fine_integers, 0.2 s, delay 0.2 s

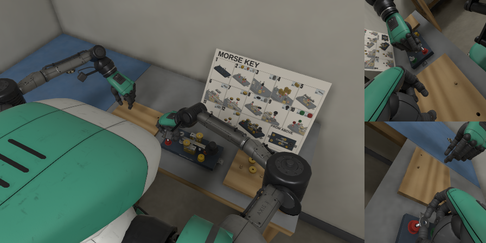R 465 87 53, 0 0 -100, 23 97 0, 7, tips 18 31 107, 19 61 108, 6 45 65, -10 42 58, -22 42 52. L 501 301 93, 0 0 -100, 6 100 0, 15, tips 15 -25 124, 15 -68 126, 6 -43 74, -10 -40 66, -21 -39 59. Base. Camera -45 -220 849, 58 28 -77, 44 -90 1
46488,8704,5257,-3704,-31150,0,735,1785,3077,10662,1859,6121,10789,647,4502,6480,-995,4207,5766,-2163,4152,5206,50145,30065,9301,-959,-31379,-69,1543,1475,-2536,12444,1491,-6848,12560,643,-4309,7396,-1012,-3997,6588,-2110,-3946,5899,0,0,0

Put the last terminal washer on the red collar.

46527,8669,4886,-3714,-31155,-3,329,1719,3211,10547,1932,5647,10532,650,4420,6547,-1002,4222,5747,-2131,4154,5200,50154,30044,9327,-962,-31380,-73,1513,1457,-2517,12444,1470,-6827,12557,632,-4323,7422,-1014,-3968,6522,-2089,-3947,5908,2,-15,-5
